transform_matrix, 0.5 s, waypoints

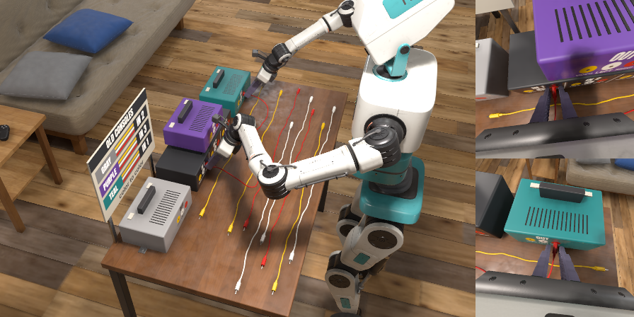R 609 -342 59, 51 0 -86, 0 -100 0, 22. L 616 114 60, 50 0 -87, 0 -100 0, 22. Base. Camera 115 1309 1343, 23 -68 -70, -95 -31 -1
right matrix: 0.861 -0.001 0.509 0.609 -0.002 -1.000 0.000 -0.342 0.509 -0.001 -0.861 0.059; gripper: 0.022
left matrix: 0.867 -0.002 0.498 0.616 -0.002 -1.000 -0.001 0.114 0.498 -0.001 -0.867 0.060; gripper: 0.022
base: 0.000 0.000 0.000

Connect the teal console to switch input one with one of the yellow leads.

right matrix: 0.797 -0.383 0.467 0.565 -0.331 -0.924 -0.193 -0.362 0.505 -0.001 -0.863 0.095
left matrix: 0.812 0.336 0.477 0.563 0.291 -0.942 0.167 0.158 0.505 0.003 -0.863 0.097
base: 0.000 0.000 0.001
